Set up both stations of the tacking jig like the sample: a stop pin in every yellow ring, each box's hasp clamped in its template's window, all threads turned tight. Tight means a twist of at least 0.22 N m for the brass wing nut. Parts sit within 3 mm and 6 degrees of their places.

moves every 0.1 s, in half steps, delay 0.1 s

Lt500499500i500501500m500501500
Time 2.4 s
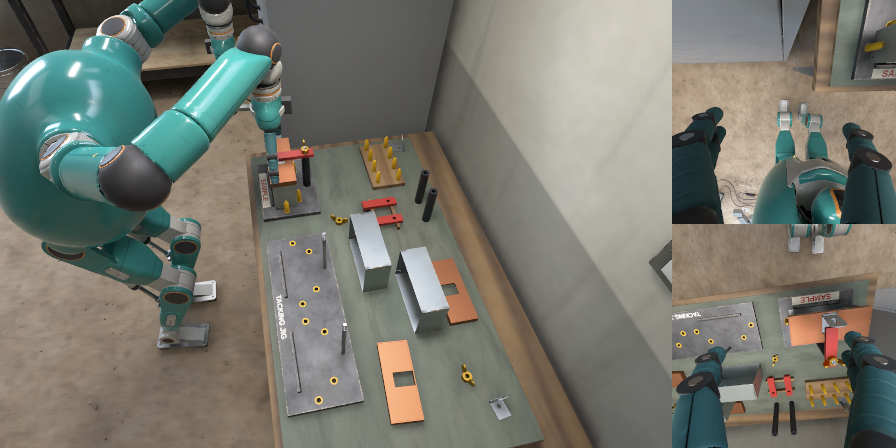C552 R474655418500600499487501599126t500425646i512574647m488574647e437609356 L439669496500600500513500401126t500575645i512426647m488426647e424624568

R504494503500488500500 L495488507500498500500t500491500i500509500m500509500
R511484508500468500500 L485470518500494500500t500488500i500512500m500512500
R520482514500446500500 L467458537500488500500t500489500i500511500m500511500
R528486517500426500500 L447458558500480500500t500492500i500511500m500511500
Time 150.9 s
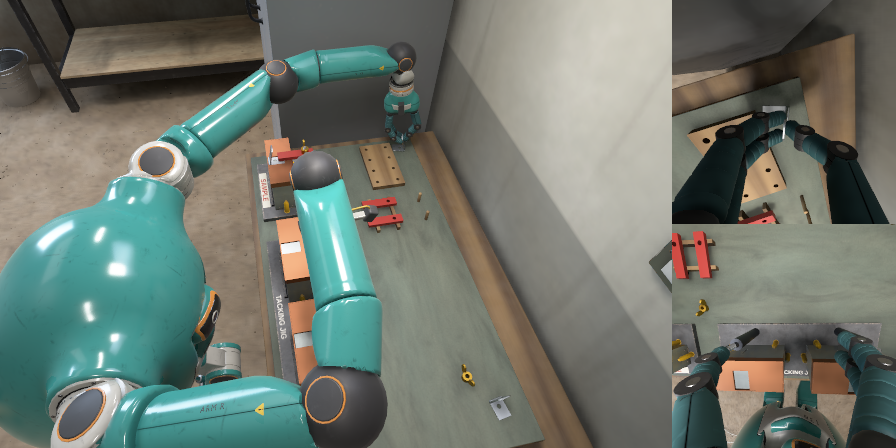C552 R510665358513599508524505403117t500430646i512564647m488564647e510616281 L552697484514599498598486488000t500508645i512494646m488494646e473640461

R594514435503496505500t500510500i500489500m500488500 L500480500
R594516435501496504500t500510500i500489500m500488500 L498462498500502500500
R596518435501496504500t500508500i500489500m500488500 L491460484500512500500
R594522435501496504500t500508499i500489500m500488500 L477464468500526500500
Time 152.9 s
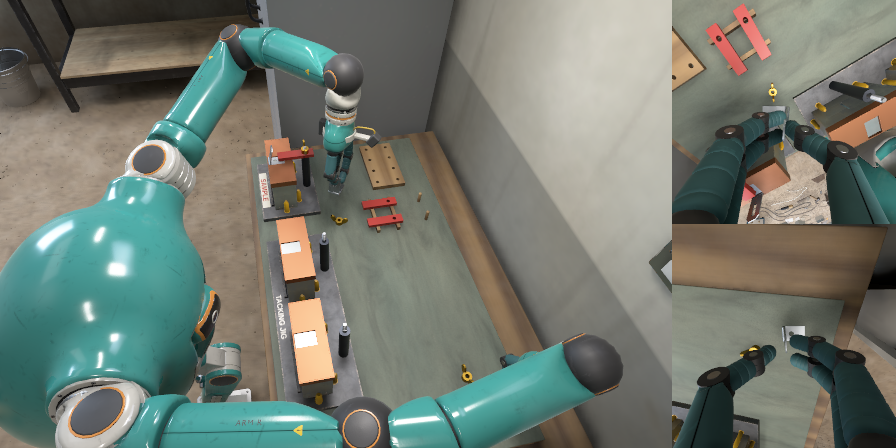C552 R584690308495599513533514407006t500487642i512511644m488511644e516641280 L504667409493599489453487413000t500508645i512494646m488494646e457624467

R500500500 L439486404498574500500
Rt500497501 L440490402498574500500
L443498409500568502500
Ri500501500 L447506416500562502500
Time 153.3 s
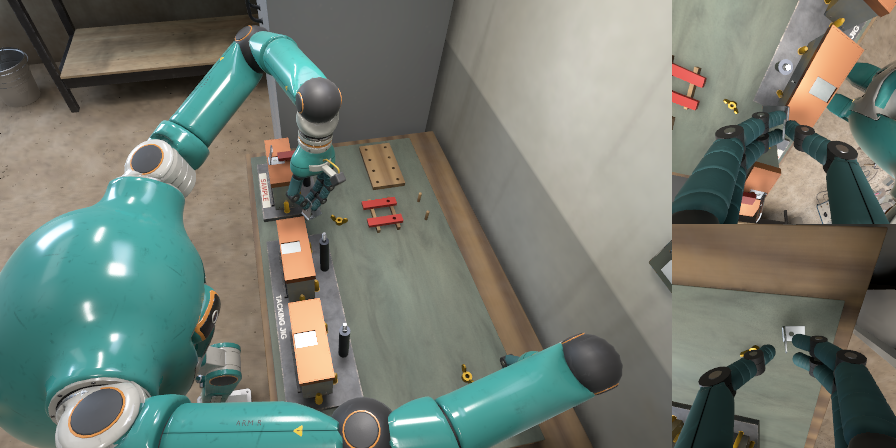C552 R584690308495599513533514407019t500481645i512517647m488517646e516641280 L491664388489599494414487451000t500508645i512494646m488494646e470621458

L460514438498546502500e544494457
L476520463498526502500e525498474
L490516486500510500500
L499508496500504500500
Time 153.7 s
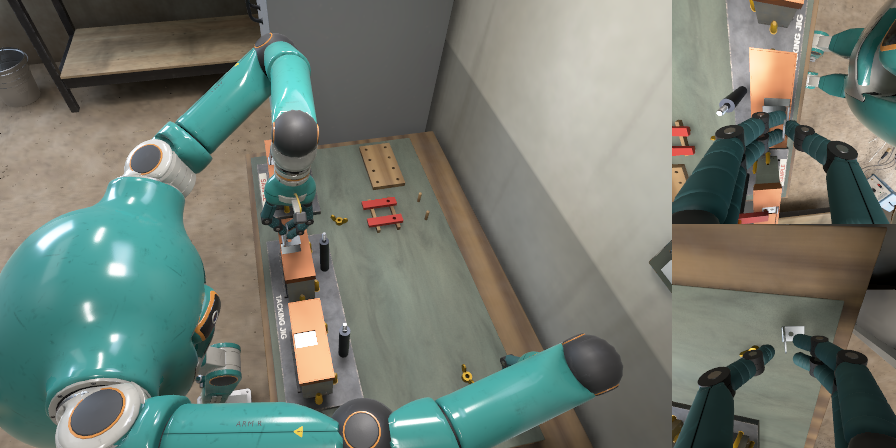C552 R584690308495599513533514407019t500481645i512518647m488517646e516641280 L483667377487599498403486478000t500508645i512494646m488494646e477620451

hold
hold
hold
L500502500500498498500
L500504500503498496500
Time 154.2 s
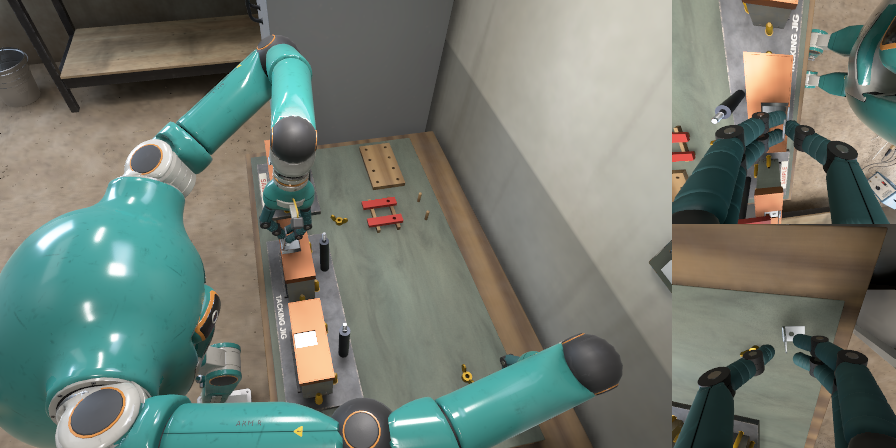C552 R584690308495599513533514407020t500481645i512518647m488517646e516641280 L484668377487599498403487479000t500508645i512494646m488494646e477620451

L500504498503498496500
L498504498503498496500
L498504498
L500508500
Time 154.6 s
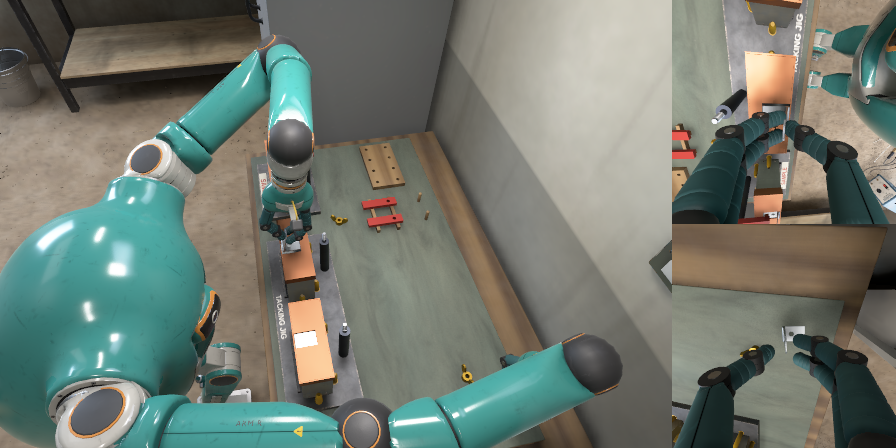C552 R584690308495599513533514407020t500481645i512518647m488517646e516641280 L484669376489599500403489477000t500508645i512494646m488494646e477620450

L502510500
L502510500
L500508500
hold
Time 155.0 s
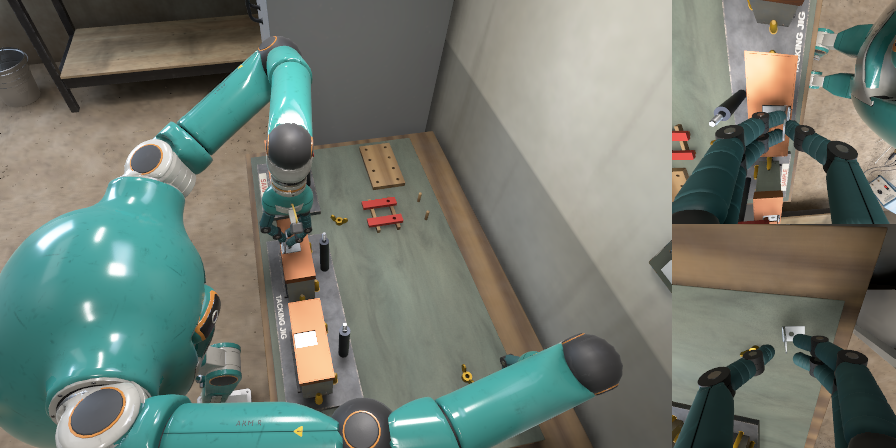C552 R584690308495599513533514407020t500481645i512518647m488517646e516641280 L484671376490599500403490477000t500508645i512494646m488494646e478621450

hold
R496516501500498498500 Lt500487494i500511495m500510495
R493530503500496498500t500504500i500495500m500496500 L500502500t500494497i500505498m500505498
R494534501t500505500m500495500 Lt500501500i500499500m500499500
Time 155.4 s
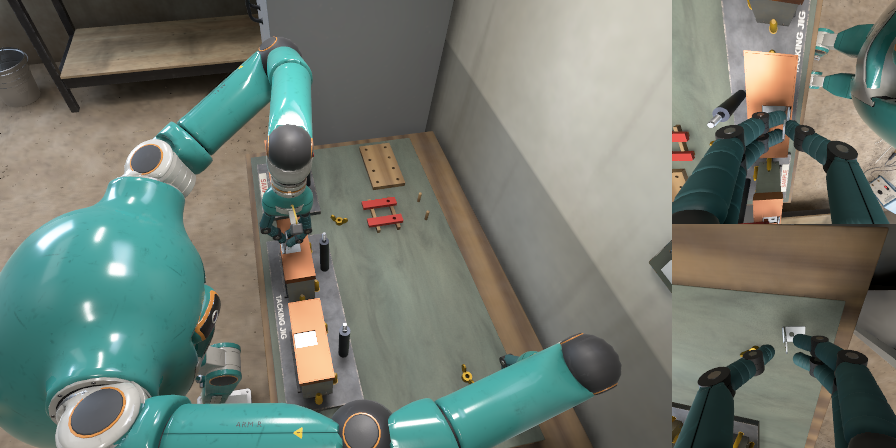C552 R584691308495599513534514407020t500481645i512518647m488517646e516641278 L484671376490599500403490477000t500508645i512494646m488494646e478621450

R498526502t500505500i500495500m500495500 L500500500t500502500i500498500m500498500
R500514500t500505500i500494500m500495500 L500496500t500503500i500497500m500497500
Rt500505500i500494500m500495500 L500490500t500503500i500496500m500496500
R500500500t500505500i500494500m500495500 L500472500t500507500i500492500m500493500
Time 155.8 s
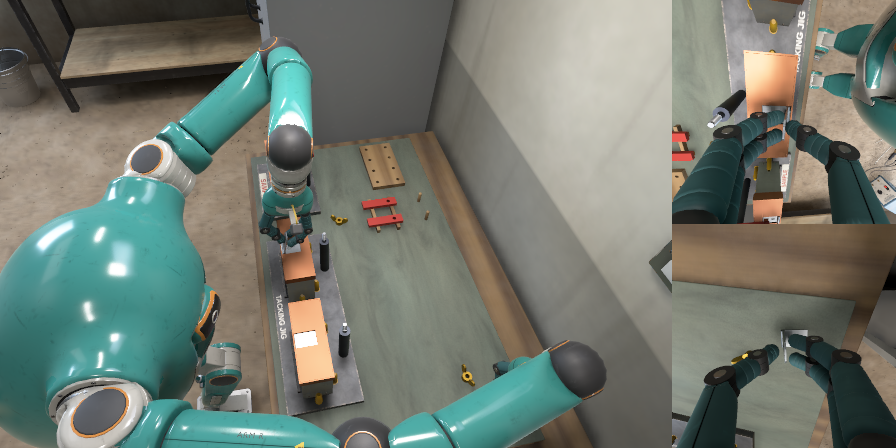C552 R583696308495599513535514407007t500488646i512511647m488511647e516644275 L484670376490599500403490477002t500511645i512492646m488491646e478621450

Rt500505500i500494500m500495500 L505456505500496500500t500503500i500495500m500495500
Rt500505500m500495500 L525460519500480498500t500510500i500488500m500489500
Rt500505497i500496497m500496498 L549474535501460496500t500511500i500488500m500488500e474492522
Rt500511494i500492495m500492496 L572496553501440496500e469500529
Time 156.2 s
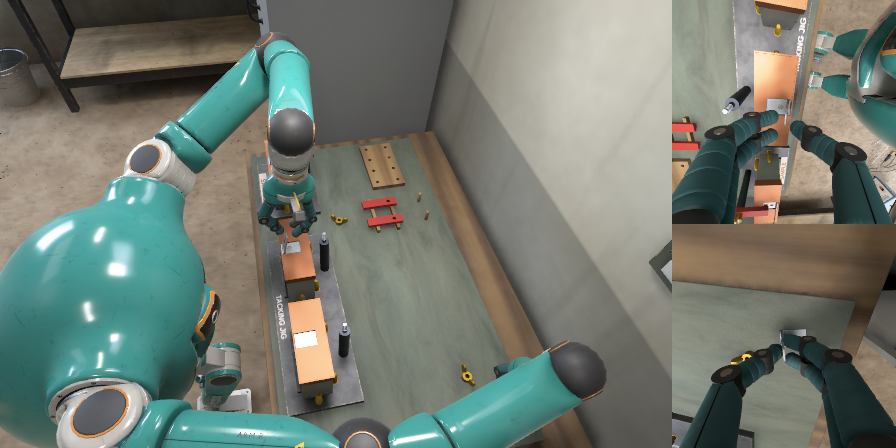C552 R583696308495599513535514407000t500491646i512507648m488508647e516644275 L487663379491600499406491467020t500519645i512482647m488482646e474618452

R500498500t500515491i500488493m500489493 L588514564503428496500
R500480500m500489494 L594528567503424496500
R498460502500498500500i500488495m500489495 L592536566503424494500
R481452505500492500500t500514493 L590544564503424494500
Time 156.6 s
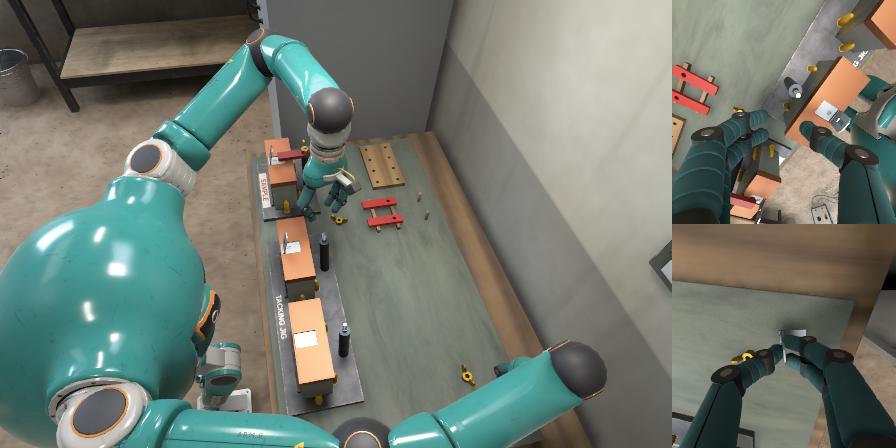C552 R583695308495599513535514407000t500493645i512506646m488507646e516643275 L504665391494600497430493429034t500526645i512475647m488475646e470621457

R462452508500482500500 L590550564505426497500e501516506
R437448512500472500500 L589554562505428497500
R416444518500462502500e480464438 L586560557505430497500
R403440522500456502500 L578568552505436497500
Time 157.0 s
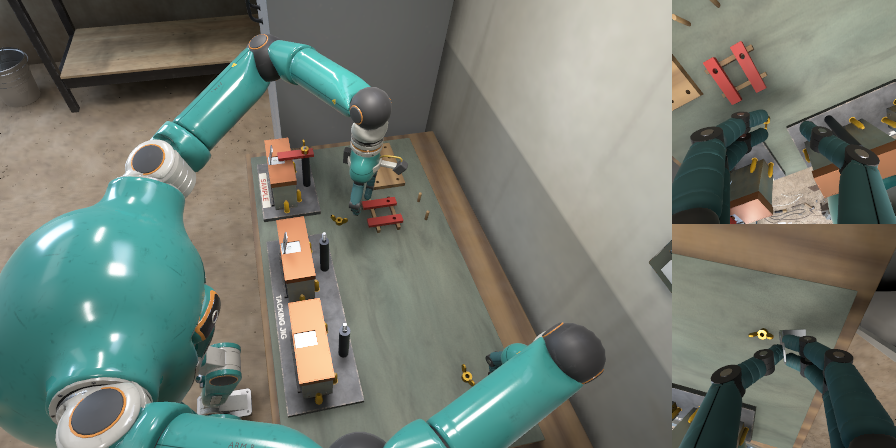C552 R575684310494599512546514412000t500493645i512506646m488507646e514638267 L523676405498600497478497402034t500526645i512475647m488475646e470625459

R399442521500454502500 L567570546504446499500
R397448521500454502500 L545564532504464499500
R397450523500454502500 L526550515502480498500
R394452525500452502500 L511528506
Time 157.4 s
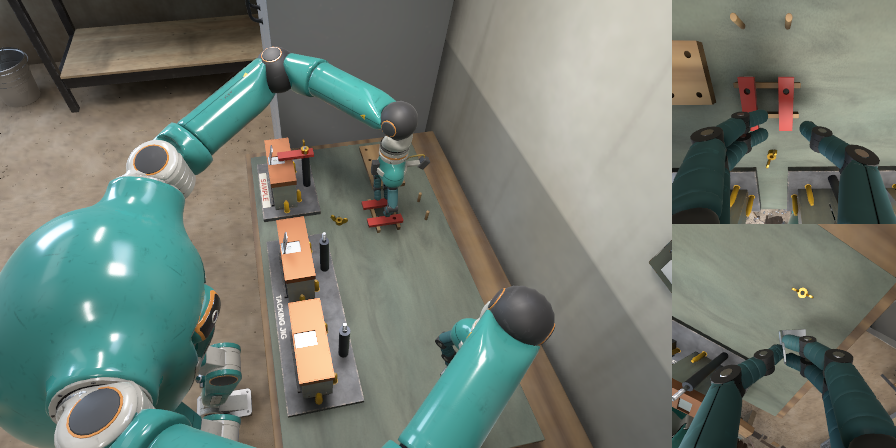C552 R551671315490599508575513435000t500493645i512506646m488507646e509630255 L538691416499600500519500402034t500526645i512475647m488475646e475632457

R392454524500452502500 L502510500500498498500
R393460522500452502500e486474487
R390464524502450502500
R388468525502450502500 L500498500
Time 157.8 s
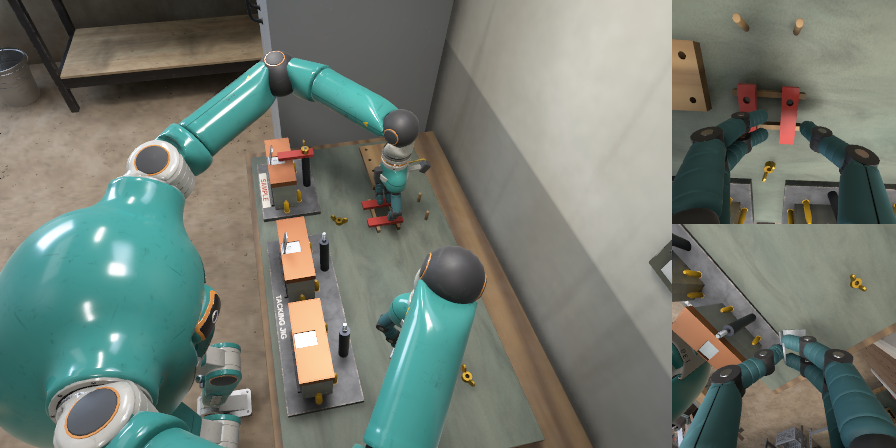C552 R531663319489599504592512462000t500493645i512506646m488507646e507626252 L538694416500600500522500402034t500526645i512475647m488475646e475633457

R388474525500450502500
R388488525500450502500
R392504524500452502500e505492517
R411526519500460502500e507500515
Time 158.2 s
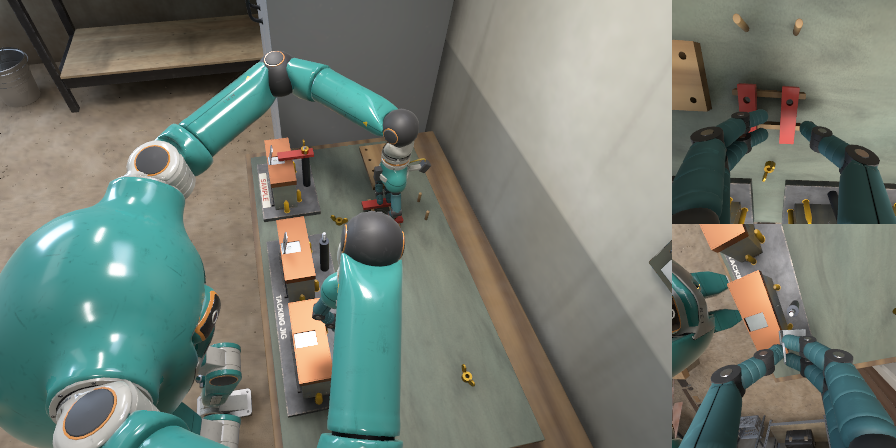C552 R504658324488599499599512502000t500493645i512506646m488507646e506622255 L538694417500600500521500402034t500526645i512475647m488475646e475633457

R441542514500472502500e510512512
R468544509502486502500
R489532504
R498514502
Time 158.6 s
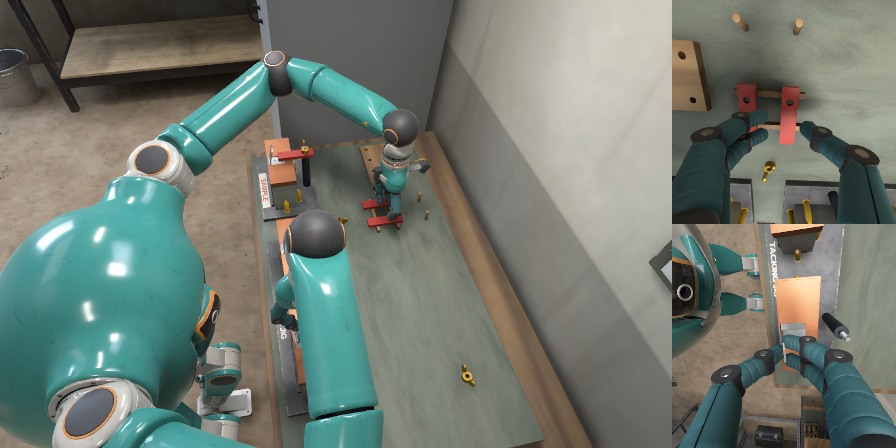C552 R493665327488599497597512519000t500493645i512506646m488507646e508624257 L538694417500600500521500402034t500526645i512475647m488475646e475633457

hold
R500500500
hold
hold
R502502500499502504500
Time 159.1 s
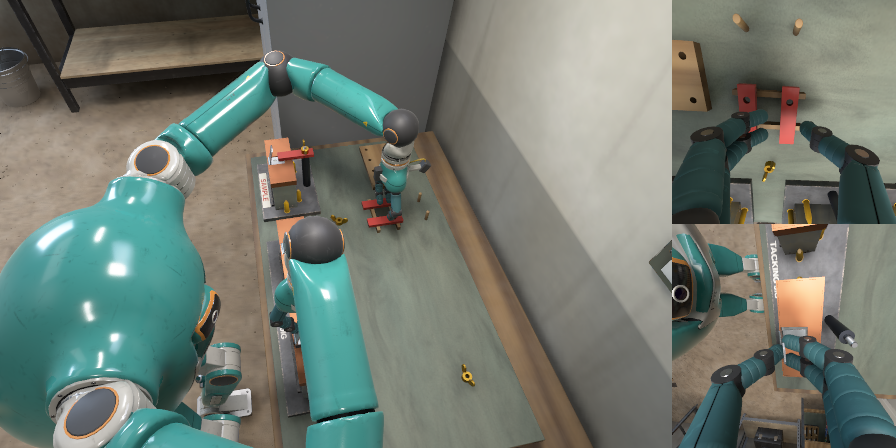C552 R493667327487599497597513519000t500493645i512506646m488507646e508625256 L538694416500600500521500402034t500526645i512475647m488475646e475633457

R502504500499504506500
R502508500
R500508500
R500510500
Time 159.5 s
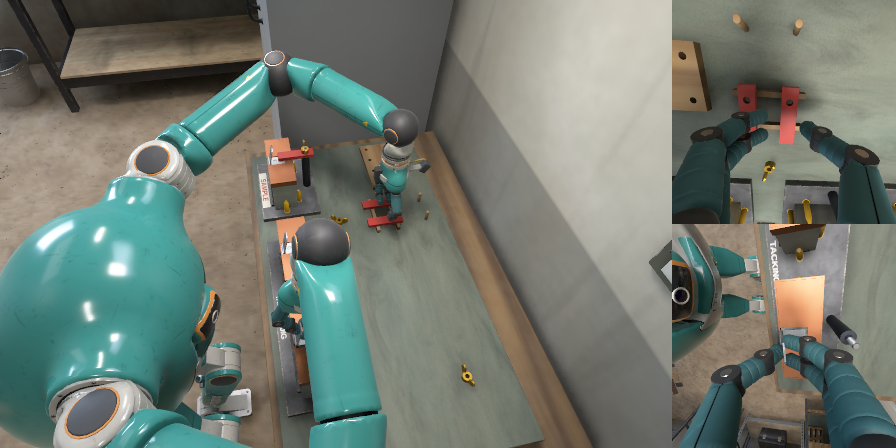C552 R493668327485599497597516517000t500493645i512506646m488507646e509626256 L538694416500600500521500402034t500526645i512475647m488475646e475633457

R500510500
R500510500
R500508498
hold
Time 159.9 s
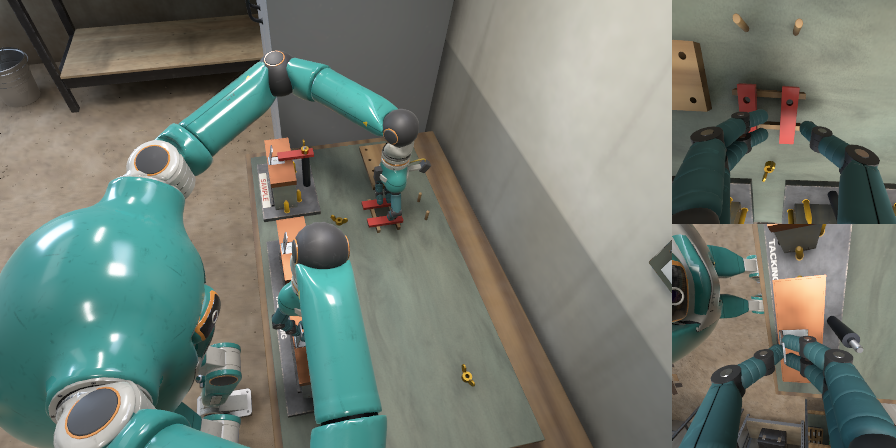C552 R493670327485599497597515517000t500493645i512506646m488507646e509627256 L538694416500600500521500402034t500526645i512475647m488475646e475633457

R500502500
hold
hold
Rt500510495i500491496m500491496 L503520494
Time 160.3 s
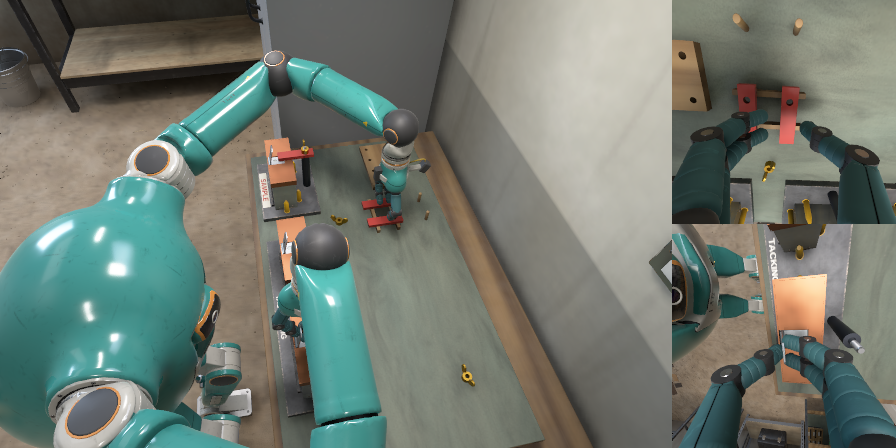C552 R493670327485599497597515517000t500493645i512506646m488507646e509627256 L538694416500600500521500402034t500526645i512475647m488475646e475633457

R500502500t500504499i500497499m500497499 L506538489t500497500i500504500m500504500
Rt500499500i500501500m500501500 L504542490500502502500t500496500i500505500m500505500
R500500500t500498500i500502500m500502500 L502532498i500505500
R500496500t500497500i500503500m500503500 L500520500t500496500i500505500m500505500
